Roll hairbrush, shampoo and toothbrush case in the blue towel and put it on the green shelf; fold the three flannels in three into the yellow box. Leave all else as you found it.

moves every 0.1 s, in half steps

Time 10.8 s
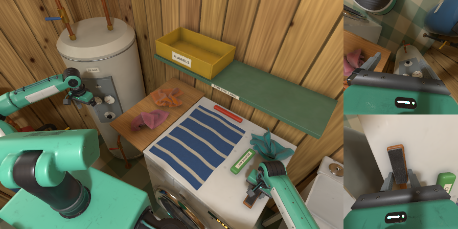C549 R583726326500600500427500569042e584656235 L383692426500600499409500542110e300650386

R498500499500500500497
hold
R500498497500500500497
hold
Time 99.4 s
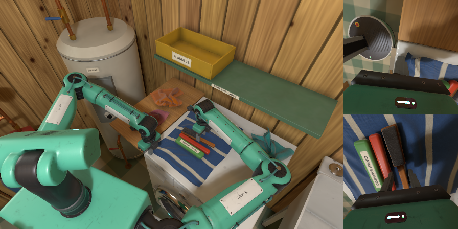C549 R531719399500600500562500578039e576664318 L464726380495600495566506574000e386643420

R501524498500482497500
R498524499501490498500
R498520496500496500500
R498512496
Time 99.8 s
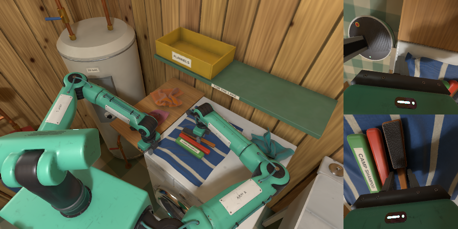C549 R532724399501600500557500582038e576666318 L464726380495600495566507574000e386643420

R498506499
hold
hold
hold
R498498499502500501496
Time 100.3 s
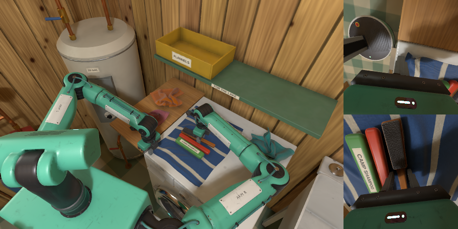C549 R532725399501600500557500582038e576667318 L464726380495600495566507574000e386643420

hold
R500498497500500500496
hold
R498498499500500500496
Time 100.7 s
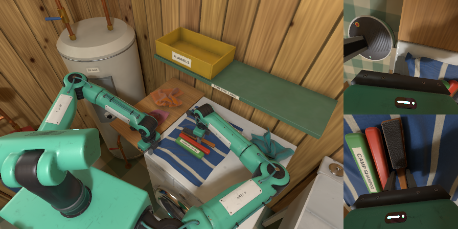C549 R532725399500600500557500582030e576667318 L464726380495600495566507574000e386643420

hold
R498498499500500500496
hold
R497498497500500500496
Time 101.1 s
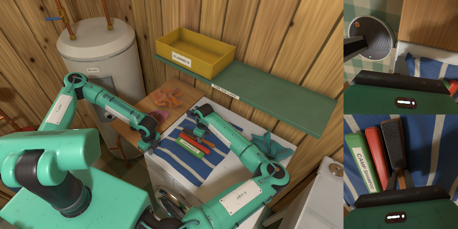C549 R532725399500600500557500582022e576667318 L464726380495600495566507574000e386643420

hold
hold
hold
R497482500
R496468499
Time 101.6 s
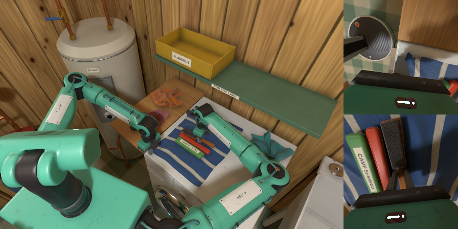C549 R532724399500600500557500582022e576666318 L464726380495600495566507574000e386643420

R492456494499502502500
R490450487495504503500
R481456476493506505500
R470470464491508508500
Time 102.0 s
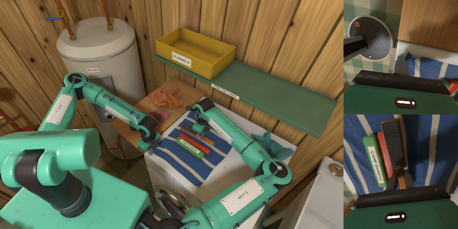C549 R529715396498600497559504581022e577663318 L464726380495600495566507574000e386643420

R463486457488510508500
R463498457488510508500
R471506466491506508500
R482506477495504506500
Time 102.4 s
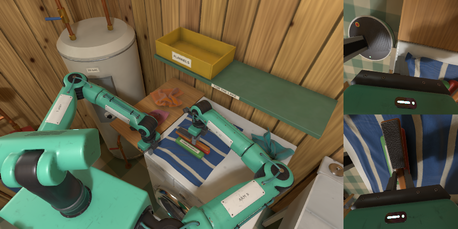C549 R522714387491599490564513576022e577664316 L464726380495600495566507574000e386643420

R492504488497502503500
hold
hold
hold
R497500500
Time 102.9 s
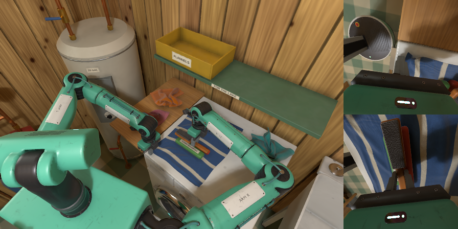C549 R521715386490599488564515575022e578665316 L464726380495600495566507574000e386643420

R497504500
R498506499
R498506499
R498506499
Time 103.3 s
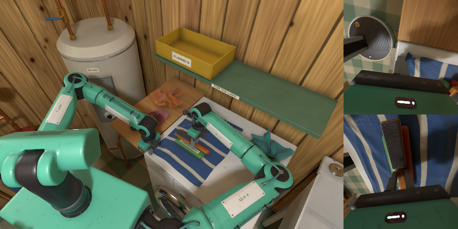C549 R521716386490599488564515575022e577665316 L464726380495600495566507574000e386643420

R497506497
R497508497
R498508499
R498506499
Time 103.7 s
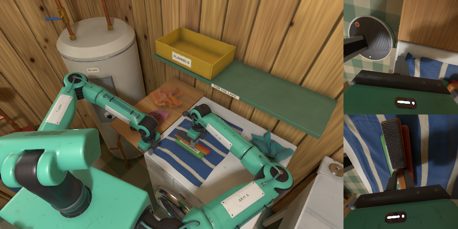C549 R521718386490599488564515575022e577666316 L464726380495600495566507574000e386643420

R498506499
R498498499
hold
hold
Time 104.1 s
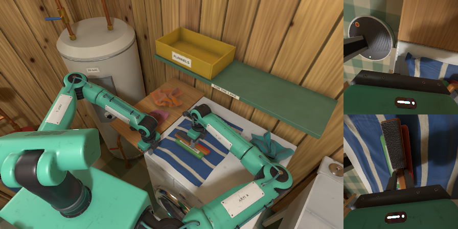C549 R521718386490599489564515575022e577666316 L464726380495600495566507574000e386643420

hold
hold
hold
R498498499500500500511
hold
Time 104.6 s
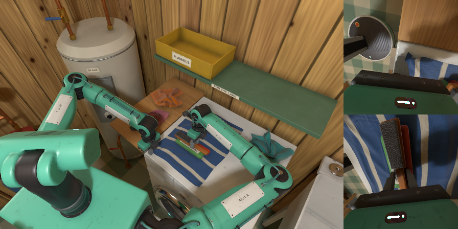C549 R521718386490599488564515575033e577666316 L464726380495600495566507574000e386643420

hold
hold
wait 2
R500474500 L495494496
R503452497 L494488495501500498510
